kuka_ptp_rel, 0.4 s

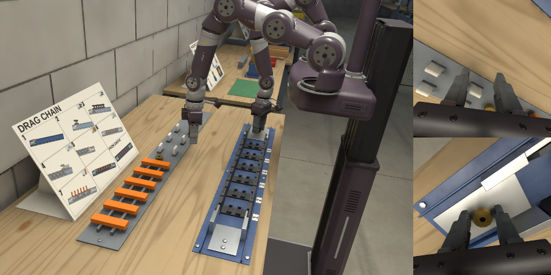R joints -7 34 71 93 0 -19 30, 246 -168 28, 1 0 -100, 39 92 1, 41. L joints -7 70 -8 103 0 14 30, 466 137 81, 0 0 -100, -38 92 0, 42. Torso joints 858. Base. Camera 160 1268 656, 20 -88 -44, -97 -25 7

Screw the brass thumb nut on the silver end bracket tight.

R: PTP_REL {A1 -0.02, A2 0.21, A3 -0.22, A4 -0.05, A5 -0.30, A6 0.23, A7 -48.23}
